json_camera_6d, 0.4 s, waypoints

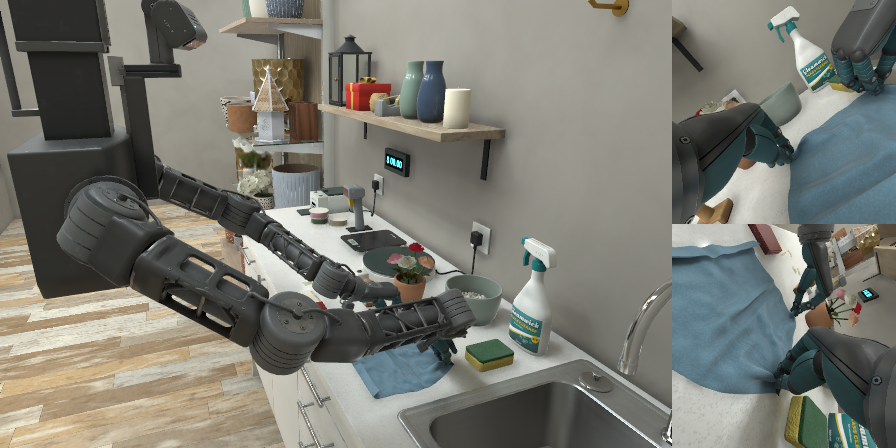R 251 307 1070, 38 82 43, -34 -31 89, 0, tips 14 41 125, 22 51 126, 4 50 125, -12 47 121. L 158 251 1216, 39 82 42, -86 49 -14, 0, tips 15 -43 125, 22 -52 126, 3 -43 123, -13 -47 122. Base. Camera 1571, 0 -94 -33
{"right": {"position": [0.251, 0.307, 1.070], "rotation": [-0.861, 0.483, -0.157, -0.336, -0.310, 0.890], "gripper": 0.000, "thumb": [0.014, 0.041, 0.125], "index": [0.022, 0.051, 0.126], "middle": [0.004, 0.050, 0.125], "ring": [-0.012, 0.047, 0.121]}, "left": {"position": [0.158, 0.251, 1.216], "rotation": [0.314, 0.305, -0.899, -0.864, 0.485, -0.137], "gripper": 0.000, "thumb": [0.015, -0.043, 0.125], "index": [0.022, -0.052, 0.126], "middle": [0.003, -0.043, 0.123], "ring": [-0.013, -0.047, 0.122]}, "base": [0.000, 0.000, 0.000]}

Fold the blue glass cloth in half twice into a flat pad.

{"right": {"position": [0.253, 0.309, 1.071], "rotation": [-0.861, 0.485, -0.154, -0.333, -0.308, 0.891], "gripper": 0.000, "thumb": [0.018, 0.073, 0.109], "index": [0.019, 0.032, 0.117], "middle": [0.005, 0.040, 0.120], "ring": [-0.012, 0.047, 0.121]}, "left": {"position": [0.156, 0.254, 1.217], "rotation": [0.314, 0.304, -0.900, -0.865, 0.482, -0.139], "gripper": 0.000, "thumb": [0.019, -0.077, 0.109], "index": [0.019, -0.031, 0.116], "middle": [0.005, -0.037, 0.119], "ring": [-0.013, -0.047, 0.122]}, "base": [0.000, 0.000, 0.000]}
